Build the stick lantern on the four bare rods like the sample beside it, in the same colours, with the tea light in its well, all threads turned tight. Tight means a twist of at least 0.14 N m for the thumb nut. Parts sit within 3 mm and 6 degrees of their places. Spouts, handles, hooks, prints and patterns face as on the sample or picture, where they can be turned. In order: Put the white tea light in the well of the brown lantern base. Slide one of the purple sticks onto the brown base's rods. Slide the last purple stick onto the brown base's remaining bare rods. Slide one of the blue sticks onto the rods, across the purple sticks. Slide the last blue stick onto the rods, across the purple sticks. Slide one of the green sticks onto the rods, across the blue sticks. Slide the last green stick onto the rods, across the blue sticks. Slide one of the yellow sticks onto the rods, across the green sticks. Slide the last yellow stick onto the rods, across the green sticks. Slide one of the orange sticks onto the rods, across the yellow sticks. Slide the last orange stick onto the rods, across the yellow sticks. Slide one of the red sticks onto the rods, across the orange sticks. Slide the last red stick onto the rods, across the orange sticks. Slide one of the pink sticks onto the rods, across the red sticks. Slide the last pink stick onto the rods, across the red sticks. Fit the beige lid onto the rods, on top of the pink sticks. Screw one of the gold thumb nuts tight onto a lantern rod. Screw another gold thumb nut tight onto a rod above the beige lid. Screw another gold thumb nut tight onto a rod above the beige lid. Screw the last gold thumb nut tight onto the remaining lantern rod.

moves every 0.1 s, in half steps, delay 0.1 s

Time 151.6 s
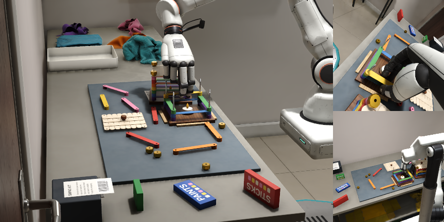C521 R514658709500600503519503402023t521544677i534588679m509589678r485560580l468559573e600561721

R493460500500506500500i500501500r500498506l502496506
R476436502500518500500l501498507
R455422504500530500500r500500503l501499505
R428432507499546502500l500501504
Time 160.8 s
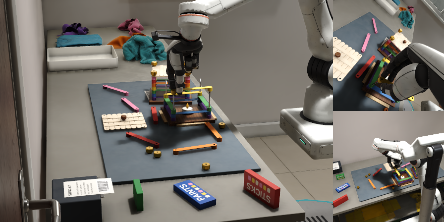C521 R509645677502600500480500598012t521549677i534582678m509583678r486560580l469559572e608559695

R502512501
R502526501
R500544503
R500552503
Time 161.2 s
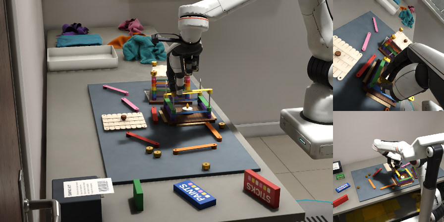C521 R509648677502600500480500598012t521549677i534582678m509583678r486560580l469559572e608559695

R503548502
R503532502
R502514501
hold
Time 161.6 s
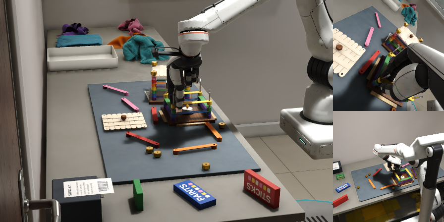C521 R509657678502600500480500598012t521549677i534582678m509583678r486560580l469559572e606560694

R502498501
hold
Rt501508498i499497499m500496498r500501499
Rt500503499i500499499m500499499
R500500503t500499500i500501500m500501500r500499500
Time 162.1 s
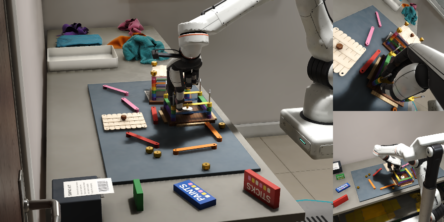C521 R509658677502600500480500598012t521549677i534583678m509583678r486560580l469559572e605560694

R500502503t500498500i500501500m500501500r500499500
Rt500498500i500502500m500502500
Rt500498500i500503500m500503500
R502498501t500495500i500508500m500506500r500500502l500499502
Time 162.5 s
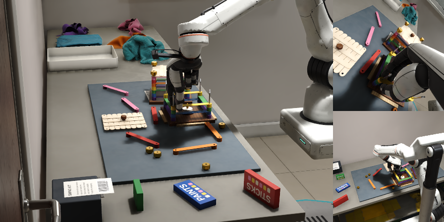C521 R509658678502600500480500598016t521547677i534584678m509585678r486560580l469559572e605560694

R502496501i500509500r500499505
R502490501i500508500l501497507
R502470501i500502500r500498509l501499504
R503446502500498500500i500499500l501498507
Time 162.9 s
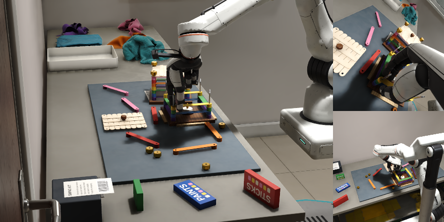C521 R509658678502600500480500598028t521542677i534593678m509590678r486559584l469558575e605560694

R508424499500490500500i500498500r500499506l501499506
R515416493500478500500i500498500r500500503
R526440484497458500500r500500503
R537472480497440500500l500500501
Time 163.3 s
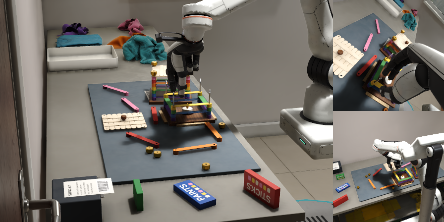C521 R510643677502600500472500596028t521542677i534591678m509590678r486557592l470556583e611557697

R541506478500434500500
R542526476499432502500
R542540476497430500500
R544544477497430500500
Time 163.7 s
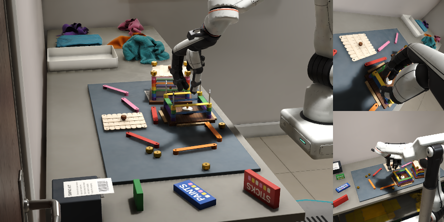C521 R518643671502600501431501573027t521542677i534591678m509590678r486557594l469556584e628552705

R544548477497432500500
R542550476497432500500
R542548476496432502500
R542546476494434501500
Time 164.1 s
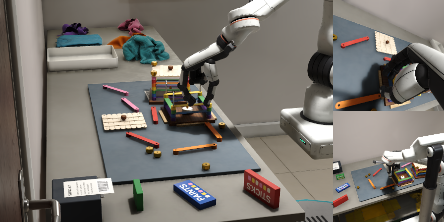C521 R527653666502600502404502528027t521542677i534591678m509590678r486557594l469556584e640550713

R538546478496438499500
R530542482497448500500
R520534490497464500500
R512526497496482499500
